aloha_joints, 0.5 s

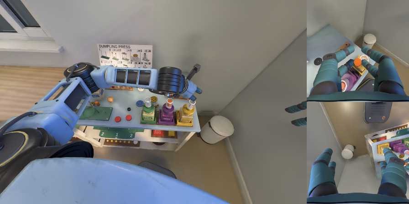R joints 0 110 30 117 -57 106 127, 343 -336 413, 0 0 -100, 0 100 0, 112, tips 19 -66 131, 19 66 131, -19 66 131, -19 -66 131. L joints 77 30 -79 121 -137 71 -32, 484 -46 278, 61 -43 -67, -57 -82 0, 14, tips 18 15 131, 19 -15 131, -19 -16 132, -19 16 131. Torso joints 761. Base. Head 18 54. Camera 123 21 631, 56 18 -81, 31 -95 0
[1.352, 0.525, -1.381, 2.114, -2.386, 1.244, -0.557, 0.13, 0.018, 0.015, 0.131, 0.019, -0.015, 0.131, -0.019, -0.016, 0.132, -0.019, 0.016, 0.131, 0.001, 1.920, 0.532, 2.036, -1.002, 1.846, 2.213, 1.00, 0.019, -0.066, 0.131, 0.019, 0.066, 0.131, -0.019, 0.066, 0.131, -0.019, -0.066, 0.131, 0.761, 0.000, 0.000, 0.000, 0.315, 0.942]

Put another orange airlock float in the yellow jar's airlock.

[1.323, 0.429, -1.427, 2.035, -2.462, 1.232, -0.524, 0.13, 0.018, 0.015, 0.131, 0.019, -0.015, 0.131, -0.019, -0.002, 0.126, -0.019, 0.001, 0.125, 0.001, 1.921, 0.533, 2.037, -1.001, 1.845, 2.214, 1.00, 0.019, -0.066, 0.131, 0.019, 0.066, 0.131, -0.019, 0.066, 0.131, -0.019, -0.066, 0.131, 0.761, 0.000, 0.000, 0.000, 0.316, 0.942]
